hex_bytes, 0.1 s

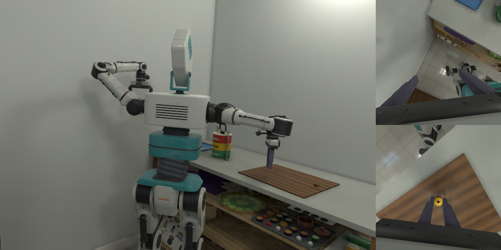R 503 449 1533, 0 100 0, 10 0 100, 26. L -312 164 1819, 0 100 0, 97 0 -23, 128. Base. Camera 527, 1 15 99, 100 -6 0

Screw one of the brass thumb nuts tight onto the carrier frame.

8858DA76F80180975BFFF800800800800800800000800800800
